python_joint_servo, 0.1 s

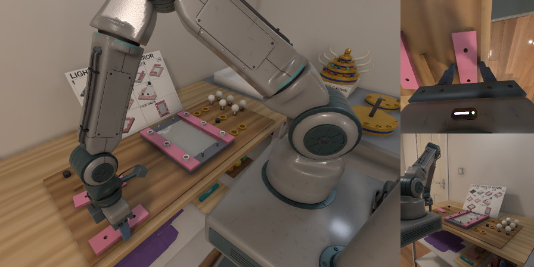R joints -23 47 27 117 -47 27 0, 370 314 21, 0 0 -100, -100 8 0, 58. Torso joints 541. Base. Camera 19 410 534, 52 -62 -59, -77 -64 0
arm.servo_j([-0.405, 0.822, 0.468, 2.045, -0.816, 0.464, 0.003])
arm.gripper.move(0.058)
torso.move(0.541)
base.move(0.000, 0.000, 0.000)

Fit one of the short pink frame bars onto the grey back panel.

arm.servo_j([-0.406, 0.822, 0.467, 2.046, -0.816, 0.463, 0.004])
